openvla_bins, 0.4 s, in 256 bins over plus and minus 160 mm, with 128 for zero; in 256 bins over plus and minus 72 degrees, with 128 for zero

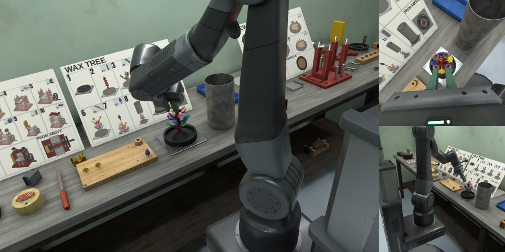R -56 -58 898, 22 45 87, 96 6 -27, 17. Base. Camera 584, -10 -83 -54

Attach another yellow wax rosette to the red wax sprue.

128 130 133 128 129 127 0 128 128 128
